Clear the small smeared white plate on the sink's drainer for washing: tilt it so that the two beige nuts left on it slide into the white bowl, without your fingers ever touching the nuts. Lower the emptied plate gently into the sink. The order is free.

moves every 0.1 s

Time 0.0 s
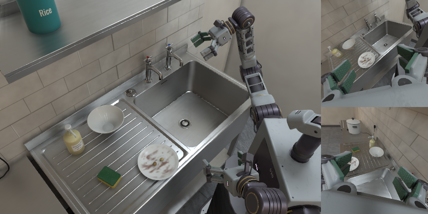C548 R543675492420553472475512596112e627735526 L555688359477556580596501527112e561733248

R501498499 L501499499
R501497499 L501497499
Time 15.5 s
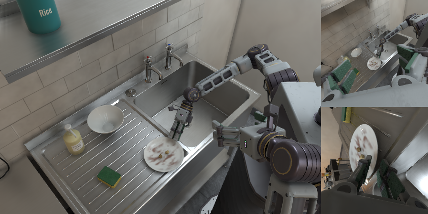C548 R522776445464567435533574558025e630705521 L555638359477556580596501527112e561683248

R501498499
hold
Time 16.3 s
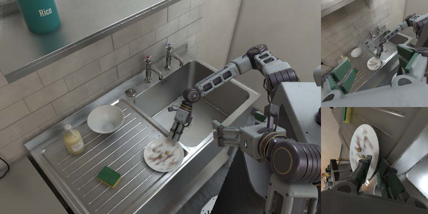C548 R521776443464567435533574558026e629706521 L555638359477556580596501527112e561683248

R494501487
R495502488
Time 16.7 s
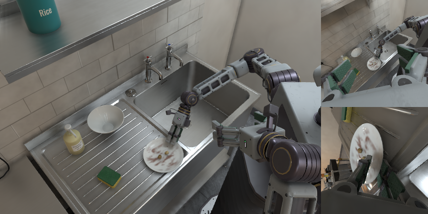C548 R519777439464567435533574558026e627710520 L554639359477556580596501527112e561683248

R500498497
hold
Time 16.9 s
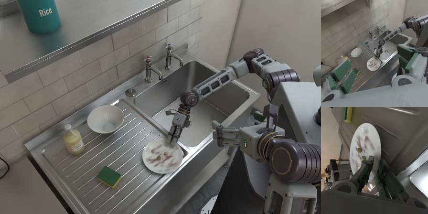C548 R519777438464567435532574558007e626711519 L555639359477556580596501527112e561683248

R501498499
hold
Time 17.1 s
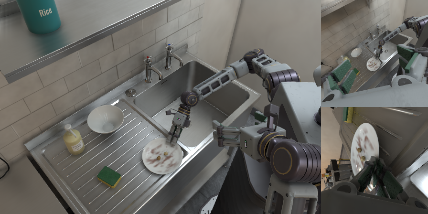C548 R519777438463566435532575558006e626711519 L555638359477556580596501527112e561683248

hold
hold
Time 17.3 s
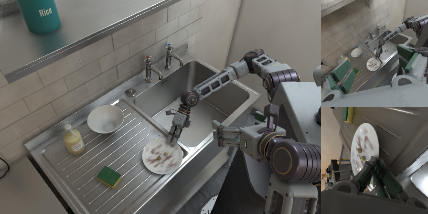C548 R519777438463566434532575558006e627711519 L555638359477556580596501527112e561683248

hold
R503499501500500500500
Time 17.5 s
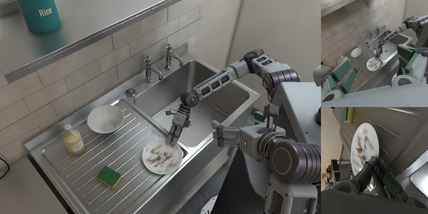C548 R519777438463566434532575557006e627711519 L555639359477556580596501527112e561683248

R506499504498500501500
R510498508495499503500
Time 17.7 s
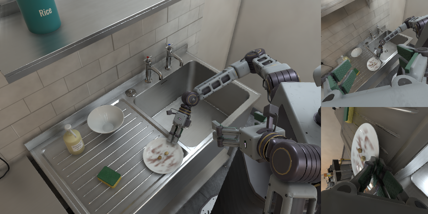C548 R520777440463564433531577556006e628711519 L554639358477556580596501527112e561683248

R513497511494499504500
R516497514494500504500
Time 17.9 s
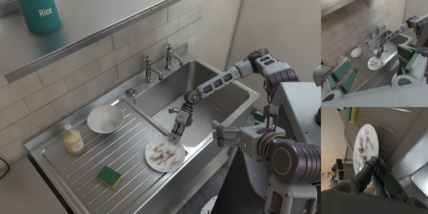C548 R523777442461559430529580552005e632710519 L555639358477556580596501527112e561683248

R517498516494500504500
R518498516495500503500
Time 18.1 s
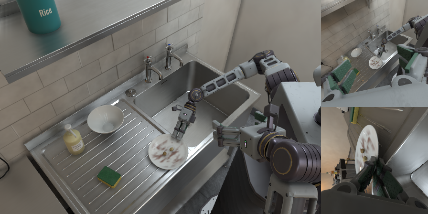C548 R527777446460555427527583549005e639711518 L555638359477556580596501527112e561683248

R517497516495500503500
R517497516495500503500
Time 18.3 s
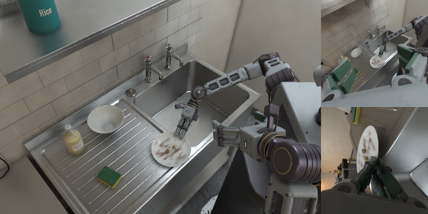C548 R530777450459552425525585546005e645713515 L555638359477556580596501527112e561683248

R516498515496500502500
R513499511497500502500
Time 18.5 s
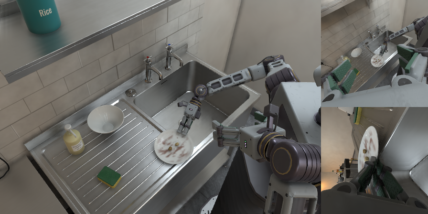C548 R534777453458550424524587543005e651715513 L555638359477556580596501527112e561683248

R508498506498500502524
R504498502
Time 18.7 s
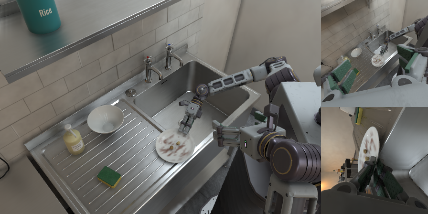C548 R535777455457548424523588542013e653716511 L555638359477556580596501527112e561683248

R502498500
hold
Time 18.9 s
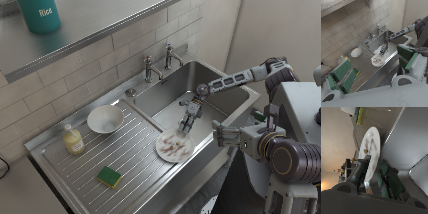C548 R535777455457548423523588542030e654716511 L555639359477556580596501527112e561683248

hold
hold
hold
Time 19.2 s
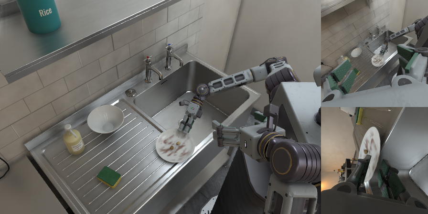C548 R535777455457548423523588542030e654716511 L555639359477556580596501527112e561683248

R498502494498500501500
R495505489496500502500
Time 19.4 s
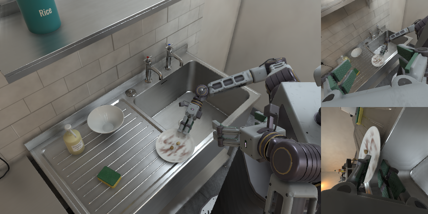C548 R534778453457546422522589540030e653717511 L555638359477556580596501527112e561683248

R494505489496500502500
R496504492497500502500
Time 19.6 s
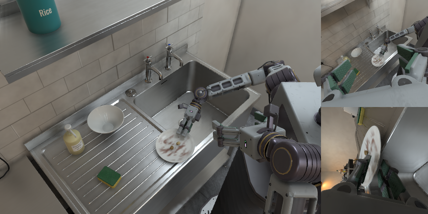C548 R533779451456543421521590538030e652720509 L555639359477556580596501527112e561683248

R499501495498500501500
R501500498
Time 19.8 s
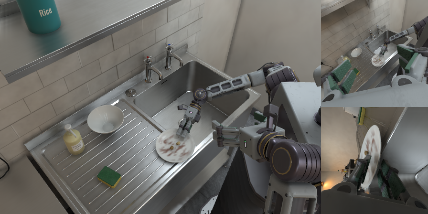C548 R532780450456542420520591536030e652722508 L555639359477556580596501527112e561683248

hold
R501498500500500501470
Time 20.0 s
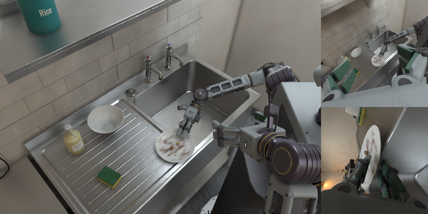C548 R532780450456542420520591536030e652722508 L555638359477556580596501527112e561683248

hold
hold
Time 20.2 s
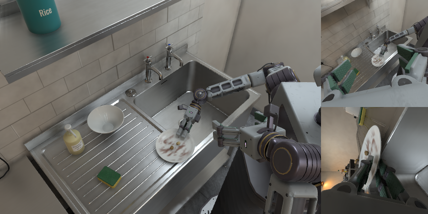C548 R532780450456541420520591536010e652722508 L555639359477556580596501527112e561683248

R501499499
hold
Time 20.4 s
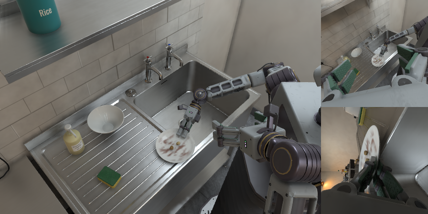C548 R532780450456541420520591536005e652722508 L555639359477556580596501527112e561683248

hold
R501498499
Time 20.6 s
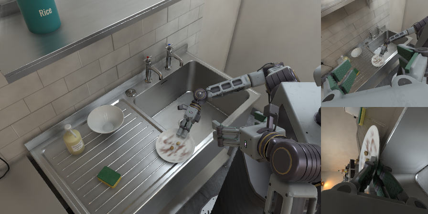C548 R532780450456541420520591536005e652722508 L555639359477556580596501527112e561683248

R501496499
R501493499499500501500
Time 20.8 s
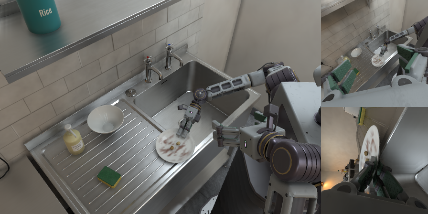C548 R532779450456542421520591537005e652722508 L555639359477556580596501527112e561683248

R501491499497500502500
R501490500496500502500
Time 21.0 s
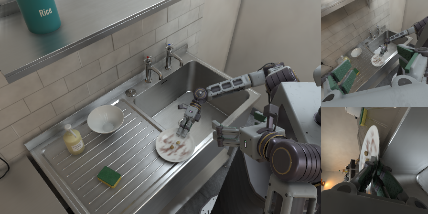C548 R532778450455540420519592535005e652722508 L555639359477556580596501527112e561683248

R502490500497500502500
R502491499497500502500
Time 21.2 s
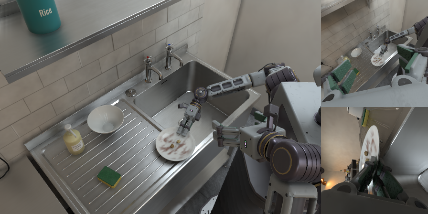C548 R533776450455538419518592533005e653722507 L555639359477556580596501527112e561683248

hold
hold
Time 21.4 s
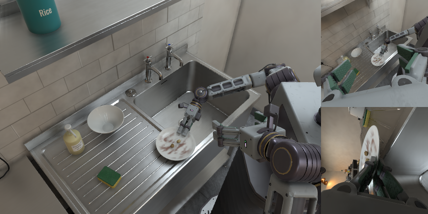C548 R533776450455537419518593532005e654723507 L555639359477556580596501527112e561683248

hold
R496495500499501501500
R491492501499502501500
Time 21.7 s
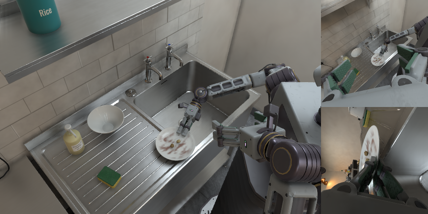C548 R532775450454537419518593532005e653723507 L555639359477556580596501527112e561683248

R485488502499503500500
R479485503499504500500
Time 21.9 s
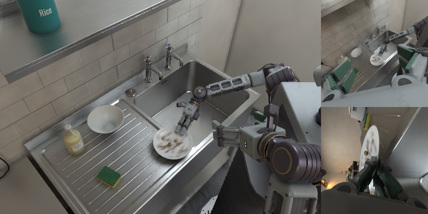C548 R529773451453537420519593532005e651723508 L555639359477556580596501527112e561683248

R470481505499505501500
R464478506499506501500
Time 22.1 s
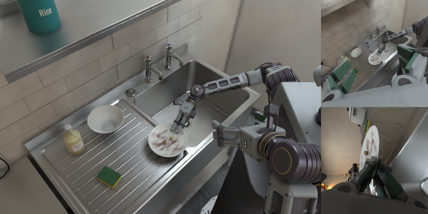C548 R522770452450537422520593531005e647723509 L555639359477556580596501527112e561683248

R461475507499507501500
R460475507499507501500
